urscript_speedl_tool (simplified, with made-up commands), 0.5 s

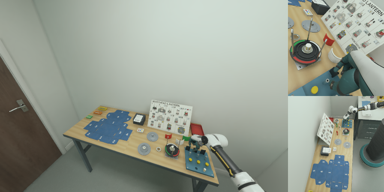R 363 682 473, -14 99 -4, -27 0 96, 12, tips 14 28 124, 15 66 125, 6 44 74, -10 40 66, -22 39 60. Base. Head -12 27. Camera 1592, 0 45 89, 100 0 0

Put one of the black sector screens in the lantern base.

speedl(in_tool([-0.042, 0.056, 0.011, -0.02, 0.05, 0.20]), a=5)
rq_move(222)
set_thumb([0.000, 0.000, 0.000])
set_index([0.000, 0.000, 0.000])
set_middle([0.000, 0.000, 0.000])
set_ring([0.000, 0.000, 0.000])
set_little([0.000, 0.000, 0.000])
set_base([0.000, 0.000, 0.000])
set_head([0.00, 0.00])
